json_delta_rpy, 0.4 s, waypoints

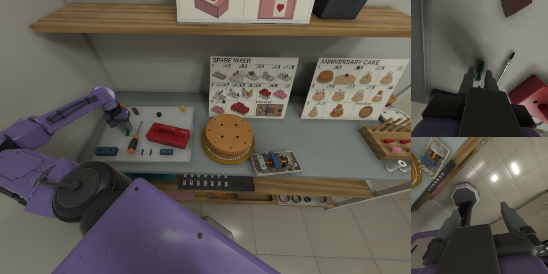R 341 -319 375, 0 0 -100, 0 -100 0, 94. L 304 622 33, 0 0 -100, 64 -77 0, 28. Base. Head 31 55. Camera 112 37 626, 49 29 -82, 52 -86 0

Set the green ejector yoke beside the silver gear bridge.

{"right": {"position": {"x": 0.0, "y": -0.2, "z": -0.1}}, "left": {"position": {"x": -0.6, "y": 0.4, "z": -14.8}, "rotation": {"roll": 0.0, "pitch": 0.0, "yaw": 0.5}}, "head": {"pan": -0.1, "tilt": 0.0}}
